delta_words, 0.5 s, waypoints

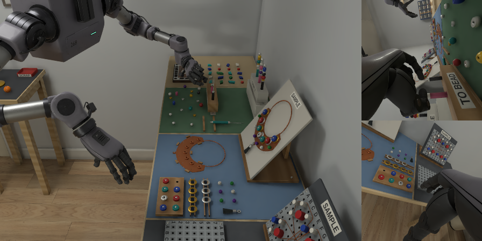R -200 628 702, 0 100 0, 93 0 -38, 96, tips 15 -12 123, 26 105 124, 5 106 125, -16 106 122, -40 102 103. L 106 683 1340, 79 39 -47, 38 29 88, 9, tips 15 -30 108, 22 -63 110, 5 -43 74, -11 -40 66, -27 -38 59. Base. Camera 777, -1 55 83, 100 1 0

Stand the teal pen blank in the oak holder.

R near 1 tipaway 0 L left 12 up 19 near 47 tipaway 3 ccw 3 tipleft 15 open 1t500501500i499501500m500500499r500500500l500500500 B500500500
